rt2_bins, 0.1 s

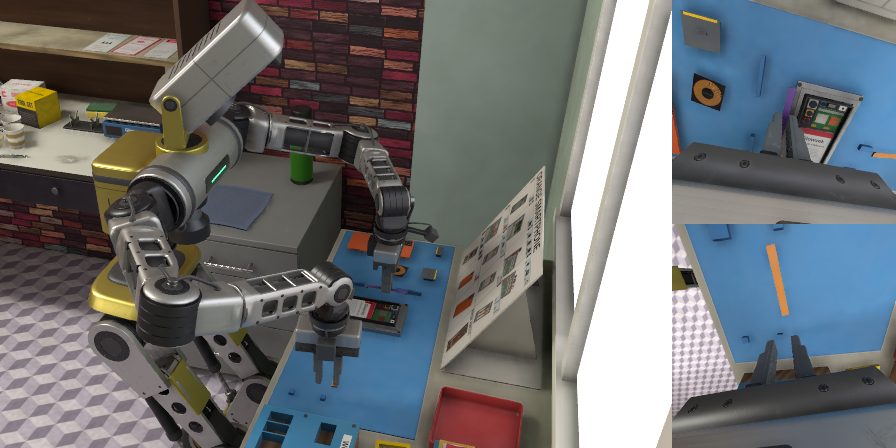R 409 -242 54, 0 0 -100, 99 13 0, 21. L 455 71 47, 0 0 -100, 1 -100 0, 8. Base. Camera 658 -1200 994, -21 82 -53, 97 26 2

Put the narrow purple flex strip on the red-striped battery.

0 128 128 128 128 128 128 206 116 117 128 128 128 128 243 128 128 128
